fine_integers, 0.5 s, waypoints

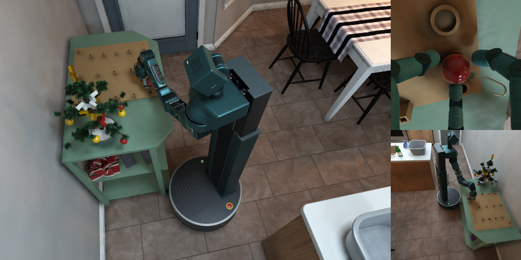R 116 -564 858, -12 8 -99, -54 83 14, 45, tips 0 -31 152, 27 15 153, -27 16 153. Base. Camera 407 507 2048, -27 -46 -85, -88 48 2
11553,-56433,85780,8662,-29172,-1731,4501,0,-3069,15216,2651,1531,15267,-2695,1556,15264,0,0,0

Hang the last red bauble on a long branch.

11655,-56612,85813,8328,-28011,-5109,4517,0,-3040,15211,2576,1493,15264,-2680,1532,15256,-11,0,-4
